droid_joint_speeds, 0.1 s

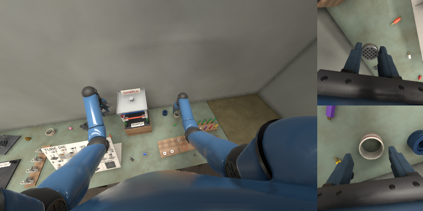R joints 8 26 63 0 -86 7, 593 -291 70, 5 -1 -100, 27 96 0, 73. L joints 10 32 80 0 -112 42, 602 307 220, 0 0 -100, -78 62 0, 34. Torso joints 785. Base. Camera 103 -14 902, 58 -11 -81, -19 -98 0

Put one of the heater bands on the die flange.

[-0.02, 0.00, -0.14, 0.00, 0.14, 0.02, 0.23, 0.00, 0.00, -0.01, 0.00, 0.00, 0.00, 0.75, 0.000, 0.000, 0.000, 0.00]
